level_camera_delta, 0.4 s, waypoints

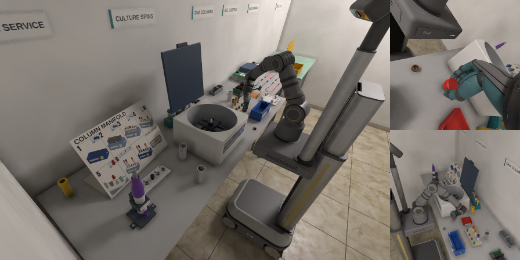R 374 634 1098, 0 100 0, -31 0 -95, 27, tips 13 19 104, 18 58 105, 3 58 105. Base. Camera 1517, 3 60 80, 100 -5 0

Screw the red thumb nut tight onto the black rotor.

R438421453499500500486t501517496i499489497m500495498 B500500500
